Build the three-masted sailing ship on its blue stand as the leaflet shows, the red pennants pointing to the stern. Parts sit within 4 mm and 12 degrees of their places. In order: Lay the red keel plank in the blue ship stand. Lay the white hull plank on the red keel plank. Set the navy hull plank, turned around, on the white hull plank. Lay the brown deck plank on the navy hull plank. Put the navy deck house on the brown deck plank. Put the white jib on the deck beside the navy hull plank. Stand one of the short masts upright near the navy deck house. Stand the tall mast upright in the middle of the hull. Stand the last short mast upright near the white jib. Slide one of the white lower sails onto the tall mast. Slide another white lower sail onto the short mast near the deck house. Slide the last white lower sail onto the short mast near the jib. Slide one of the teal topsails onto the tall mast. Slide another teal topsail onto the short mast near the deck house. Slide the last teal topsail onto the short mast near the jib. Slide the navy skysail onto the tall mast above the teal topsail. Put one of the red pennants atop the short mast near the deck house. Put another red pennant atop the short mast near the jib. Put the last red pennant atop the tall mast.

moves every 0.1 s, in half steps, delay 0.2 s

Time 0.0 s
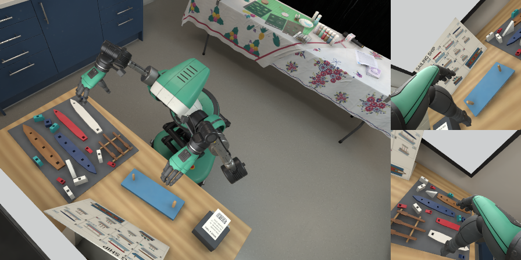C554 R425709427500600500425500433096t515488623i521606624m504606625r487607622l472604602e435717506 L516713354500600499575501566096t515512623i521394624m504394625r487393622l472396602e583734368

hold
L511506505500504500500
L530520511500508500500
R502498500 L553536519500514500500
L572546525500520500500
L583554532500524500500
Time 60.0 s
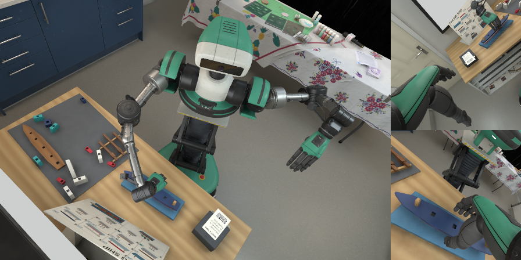C554 R493762354491600503552502585065t515507624i521586626m504587626r487587621l472589609e462700406 L637694370500600500569500572096t515512623i521394624m504394625r487393622l472396602e678687454

R433474523497540497500
R429490524497540497500
R429498524499540498500
R431502523499540498500e450498556
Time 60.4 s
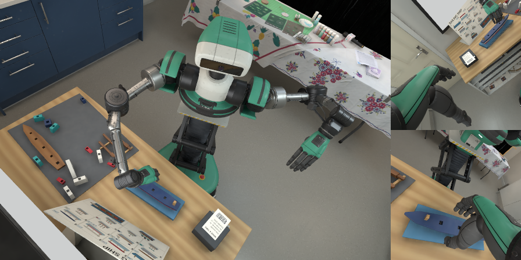C554 R481756359493600502573504568065t515507624i521586626m504587626r487587621l472589609e448697417 L637694370500600500569500572096t515512623i521394624m504394625r487393622l472396602e678687454

R433504523500542498500e454496557
R433502521500542500500
R433504521502540500500
R436500520500540498500
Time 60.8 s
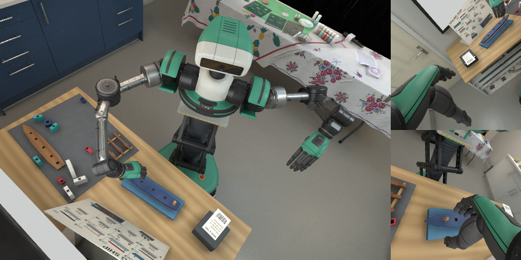C554 R469756363495600503588503547065t515507624i521586626m504587626r487587621l472589609e440697426 L637694371500600500569500572096t515512623i521394624m504394625r487393622l472396602e678687455

R435504522502540499500
R437504522502540499500
R438502520502540499500
R438502518504540501500e483494547
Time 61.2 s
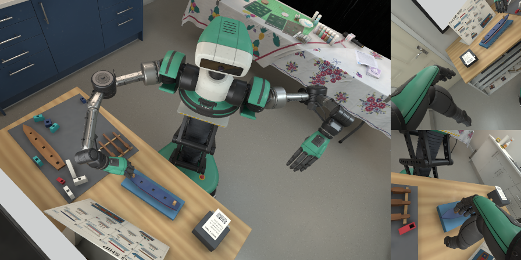C554 R454757368497600506599502516065t515507624i521586626m504587626r487587621l472589609e432698439 L637693370500600500569500572096t515512623i521394624m504394625r487393622l472396602e678687454

R438502518504540501500e484492539
R440502519504540499500
R440504521504540499500
R440502519504540501500
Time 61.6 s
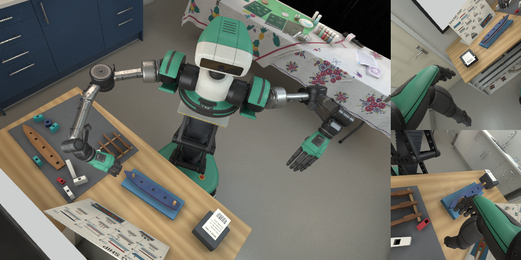C554 R442758372499600509599502487065t515507624i521586626m504587626r487587621l472589609e429697448 L637694370500600500569500572096t515512623i521394624m504394625r487393622l472396602e678687454

R440502519504540501500
R442502519504540499500
R442504521504540499500
R442502519504540501500
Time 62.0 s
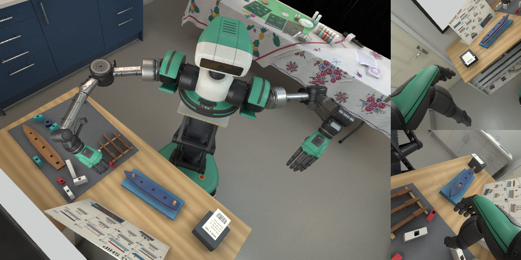C554 R430758376502599512591503460065t515507624i521586626m504587626r487587621l472589609e427697455 L637694370500600500569500572096t515512623i521394624m504394625r487393622l472396602e678687454

R442502519504538501500
R442502519504538499500
R442504519504540499500
R442502519504540501500
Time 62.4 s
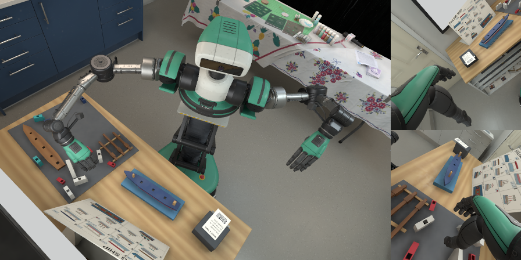C554 R420759380505599514579505439065t515507624i521586626m504587626r487587621l472589609e426697460 L637693371500600500569500572096t515512623i521394624m504394625r487393622l472396602e678687454

R442502519504540501500
R442502519504540501500
R442504519504540501500
R444502520501540502500
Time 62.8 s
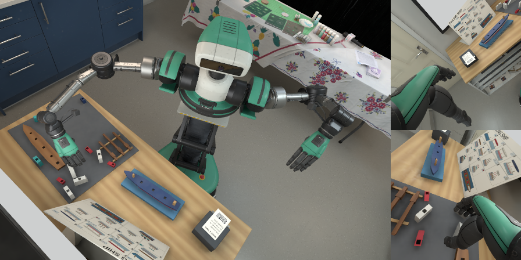C554 R406759384510598515555507417065t515507624i521586626m504587626r487587621l472589609e426697467 L637693371500600500569500572096t515512623i521394624m504394625r487393622l472396602e678687454

R442502521501540502500
R442502521502540500500
R442502519502540500500
R442502519501540502500
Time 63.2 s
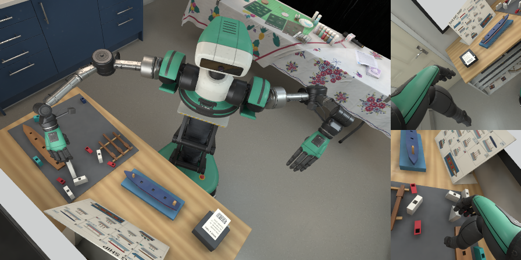C554 R395760389513598514529509405065t515507624i521586626m504587626r487587621l472589609e426697471 L637693371500600500569500572096t515512623i521394624m504394625r487393622l472396602e678687454

R444502522501540504500
R444502522499540504500
R444502522499540504500
R442502521499540504500
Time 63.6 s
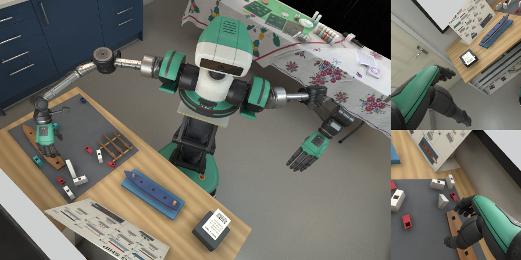C554 R384761392514598511504511401065t515507624i521586626m504587626r487587621l472589609e426697474 L637694370500600500569500572096t515512623i521394624m504394625r487393622l472396602e678687454

R442504521497540503500
R442506521497540503500
R441508523497540505500
R444514520497540505500
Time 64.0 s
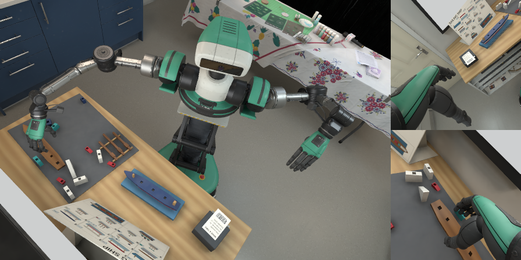C554 R372761396514599505475509403065t515507624i521586626m504587626r487587621l472589609e426697476 L637694370500600500569500572096t515512623i521394624m504394625r487393622l472396602e678687454

R448524521494538507500
R459536515494536507500
R472542512494534507500
R484540507495526505500
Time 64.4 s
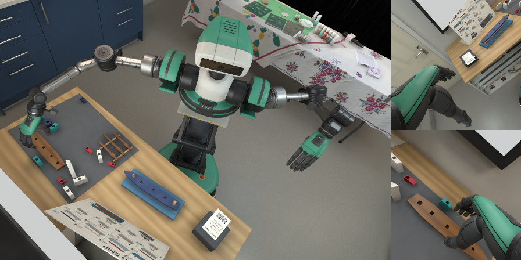C554 R360766400510599498447504415065t515507624i521586626m504587626r487587621l472589609e426697478 L637694371500600500569500572096t515512623i521394624m504394625r487393622l472396602e678687454

R493532504497518505500
R498518500
R500508500
R500502500500500500500
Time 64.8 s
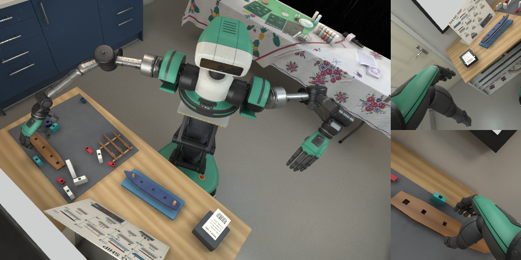C554 R358773401506600495435500424065t515507624i521586626m504587626r487587621l472589609e426698479 L637693371500600500569500572096t515512623i521394624m504394625r487393622l472396602e678687454

R500500500
R500502500
R502514500
R506528499502500499500
R504536499
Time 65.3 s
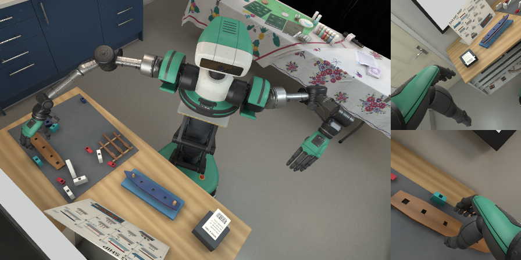C554 R358774401506600494435500424065t515507624i521586626m504587626r487587621l472589609e426698478 L637693371500600500569500572096t515512623i521394624m504394625r487393622l472396602e678687454

R502532499
R500520500
R500508500
hold
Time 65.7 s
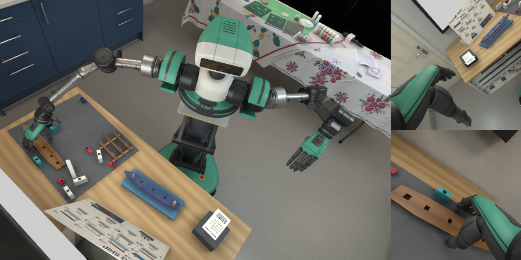C554 R359780401507600495435501424065t515507624i521586626m504587626r487587621l472589609e426700476 L637694370500600500569500572096t515512623i521394624m504394625r487393622l472396602e678687454

hold
Rt500503500i500498500m500497500r500497500l500495500
Rt500505500i500496500m500495500r500495500l500493500
Ri500495500r500495500l500494500
Rt500504500i500496500m500495500r500495500l500494500
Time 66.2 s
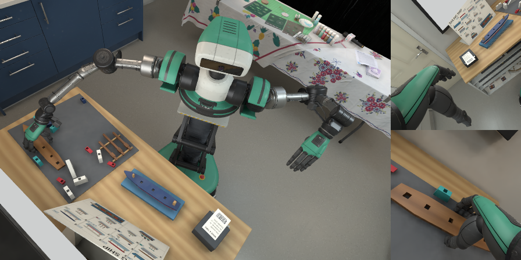C554 R359781401507600495435501424062t515508624i521585626m504586625r487585621l472585609e426700476 L637694371500600500569500572096t515512623i521394624m504394625r487393622l472396602e678687454

Rt500504500i500495500m500495500r500495500l500493500
Rt500504500i500495500m500495500r500495500l500493500
Rt500499500i500498500m500495500r500499500l500494500
Ri500501500m500495500r500501500l500494500
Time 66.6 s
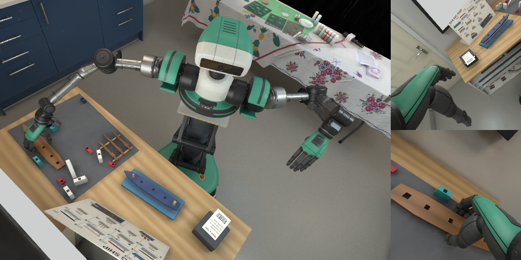C554 R359781401507600495435501424054t515513624i521580626m504583626r487580621l472578609e426700476 L637694370500600500569500572096t515512623i521394624m504394625r487393622l472396602e678687454

Rm500494500l500494500
Rl500495500
Rm500494500l501495500
Rt500502500i499499500m500499500l500505500
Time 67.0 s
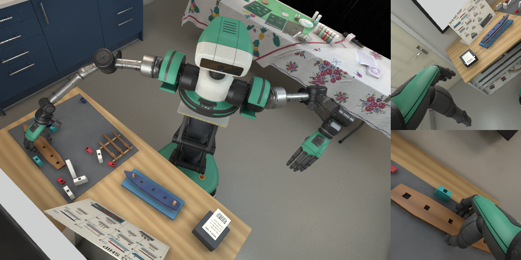C554 R359781401507600495435501424053t515511625i521580626m504579626r487580621l472569609e426700476 L637694370500600500569500572096t515512623i521394624m504394625r487393622l472396602e678687454

Rt501517498i499491499m500495499r500498500l500509500
Rt502532493i499484497m500492497r500496500
R500498502t503540488i500479495m501487496r500495499
R500488500r500494499
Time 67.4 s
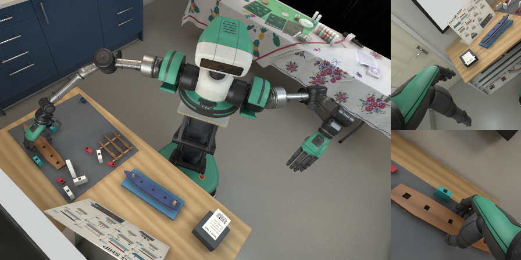C554 R359781401507600495435501424051t515513624i521579626m504579626r487579621l472572609e426700476 L637694370500600500569500572096t515512623i521394624m504394625r487393622l472396602e678687454

R500474500t503539488i500476495m501485497l500498500
R500466500
R500468502
R500480500
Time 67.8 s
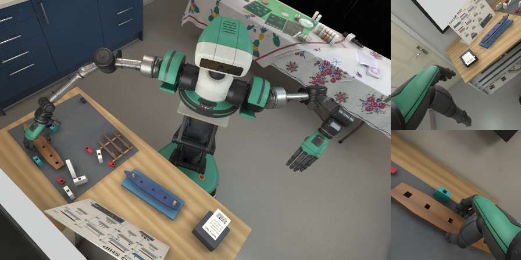C554 R359778401507600496435501424048t516515624i521578625m504578625r487578621l472575609e426699477 L637693370500600500569500572096t515512623i521394624m504394625r487393622l472396602e678687454

hold
hold
Rt501540487i499477495
R502494500
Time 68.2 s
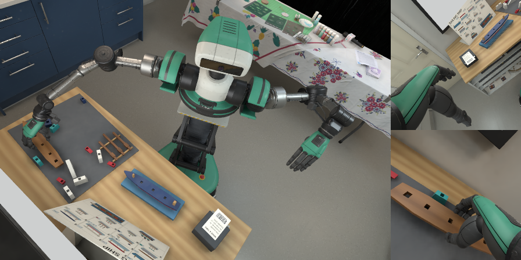C554 R358775401507600496435501424048t516515624i521578625m504578626r487578621l472574609e426698478 L637693370500600500569500572096t515512623i521394624m504394625r487393622l472396602e678687454

R504474499500498500500
R509452498
R525428491500496500500
R544418486500496500500
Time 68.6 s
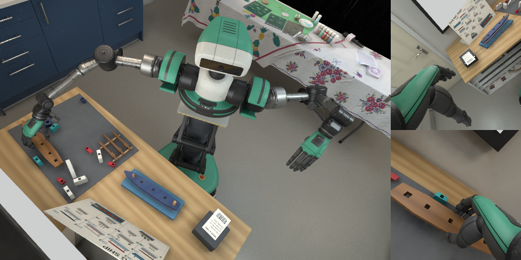C554 R359770401507600496436501423048t516515624i521578625m504578626r487578621l472574609e426697480 L637693370500600500569500572096t515512623i521394624m504394625r487393622l472396602e678687454

R569426477500496500500
R589444470500496500500
R601466464500494500500
R605482463
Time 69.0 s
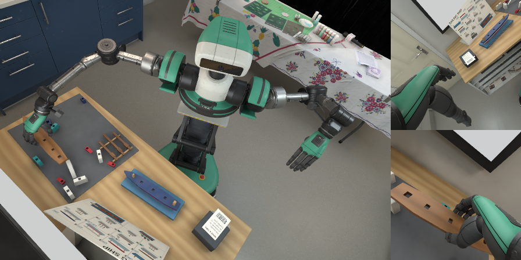C554 R369757397507600496438501422048t516515624i521578625m504578626r487578621l472574609e427694486 L637693371500600500569500572096t515512623i521394624m504394625r487393622l472396602e678687454

R607492464502496499500
R608494462502494499500
R608494462e497508497
R607496464500496500500
